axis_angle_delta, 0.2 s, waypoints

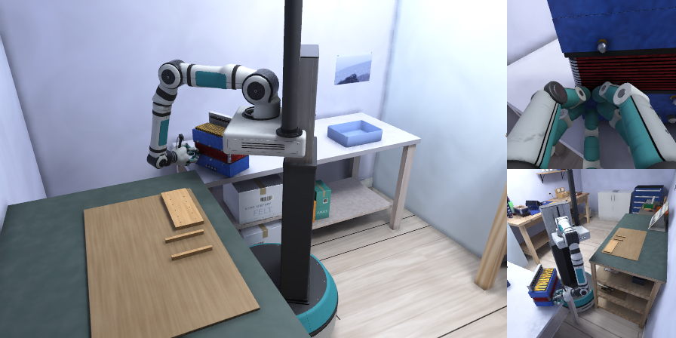R 438 -299 735, -40 -88 -26, -36 41 -84, 16, tips 0 -16 147, 15 -5 147, 9 12 146, -9 13 146, -15 -5 147. Base. Camera -118 1388 1510, 13 -89 -44, -99 -15 -1

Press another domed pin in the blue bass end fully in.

position: -0.2 -0.2 0.0; rotation: -0.13 -0.05 0.99 0.1; gripper: 1.6; thumb: 0.0 0.0 0.0; index: 0.0 0.0 0.0; middle: 0.0 0.1 0.0; ring: 0.0 0.0 0.0; little: 0.0 0.0 0.0
base: 0.0 0.0 0.0
